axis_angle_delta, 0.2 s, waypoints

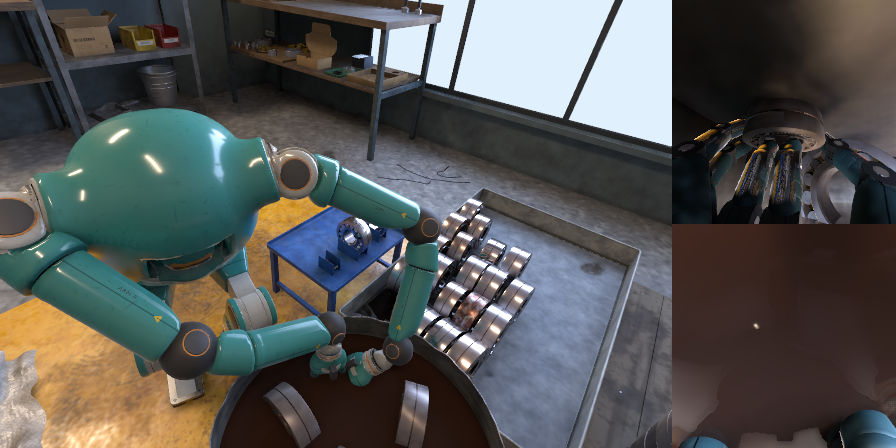R 358 231 225, 1 1 -100, 18 98 1, 2, tips 0 -10 145, 12 7 145, -12 11 146. L 358 229 210, -32 -63 -71, 90 -44 -1, 70, tips 0 44 145, 12 -45 146, -12 -42 147. Base. Camera 773 -31 1114, -68 42 -60, 50 87 5

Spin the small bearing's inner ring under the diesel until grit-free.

right position: 0.1 -0.1 -0.5; rotation: -0.05 0.00 1.00 9.6; gripper: 1.0; thumb: 0.0 -0.4 0.2; index: 0.0 0.6 0.1; middle: 0.0 0.0 0.0
left position: -0.1 0.0 0.1; rotation: 0.15 0.38 0.91 0.2; gripper: 5.6; thumb: 0.0 -4.6 -1.6; index: 0.0 3.9 -0.9; middle: 0.0 3.8 -1.0
base: 0.0 0.0 0.0
